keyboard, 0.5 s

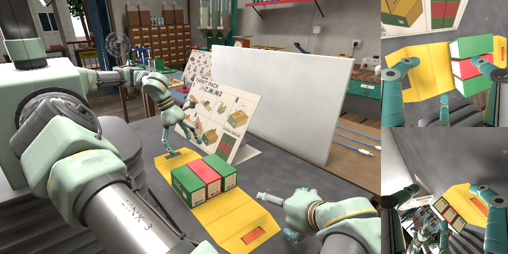R 225 456 426, -9 63 77, -82 39 -41, 108, tips 0 -62 146, 54 31 146, -53 31 146. L -35 420 716, 40 90 -16, 72 -42 -55, 110, tips 0 65 147, 53 -31 147, -53 -31 146. Base. Camera 532, -2 44 90, 100 4 0

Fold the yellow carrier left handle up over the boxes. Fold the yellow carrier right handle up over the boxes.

L> a17 f6 w68 k23 q22 j1 x1 thumb 0 -3 0 index 7 -4 0 middle -7 -5 0
